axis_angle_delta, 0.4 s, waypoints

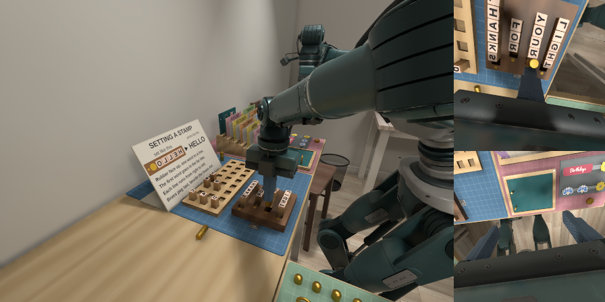R 331 -118 232, 0 0 -100, 0 -100 0, 110. L 359 267 70, 0 1 -100, -100 10 0, 0. Base. Camera 281 717 387, 35 -84 -40, -92 -38 -1

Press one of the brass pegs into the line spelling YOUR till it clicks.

right position: 0.0 0.0 -0.1
left position: 0.0 0.0 -0.5; rotation: -0.97 0.13 -0.21 0.3
base: 0.0 0.0 0.0
